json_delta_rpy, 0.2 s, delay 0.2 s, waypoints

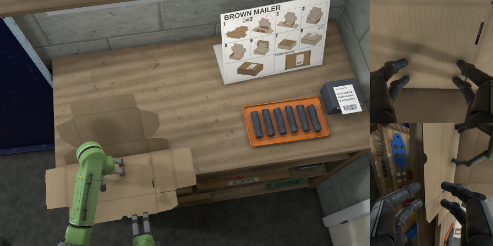R 370 -61 857, 83 4 -56, 56 4 83, 35, tips 18 -26 146, 18 25 146, -18 25 146, -18 -25 146. L 571 49 838, 7 -1 -100, -1 100 -1, 86, tips 18 52 146, 18 -50 145, -18 -50 147, -18 50 147. Base. Camera 180 -190 2204, 37 -5 -93, -15 -99 -1

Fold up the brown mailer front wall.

{"right": {"position": {"x": 1.6, "y": 10.6, "z": -26.1}, "rotation": {"roll": 1.0, "pitch": -9.1, "yaw": -2.0}, "grip": 0.29, "thumb": {"thumb_x": 0.0, "thumb_y": -0.1, "thumb_z": -0.9}, "index": {"index_x": 0.0, "index_y": 0.7, "index_z": -0.1}, "middle": {"middle_x": 0.0, "middle_y": 0.9, "middle_z": 0.1}, "ring": {"ring_x": 0.0, "ring_y": -0.9, "ring_z": 0.1}}, "left": {"position": {"x": -0.4, "y": 0.9, "z": -13.6}, "rotation": {"roll": 0.3, "pitch": -0.2, "yaw": 0.2}, "thumb": {"thumb_x": 0.1, "thumb_y": -2.3, "thumb_z": 0.5}, "index": {"index_x": 0.0, "index_y": -1.6, "index_z": 1.1}, "middle": {"middle_x": 0.0, "middle_y": 0.4, "middle_z": 0.0}, "ring": {"ring_x": 0.0, "ring_y": -0.5, "ring_z": 0.0}}, "base": {"forward": 0.2, "left": 0.5, "turn_left": 0.0}}
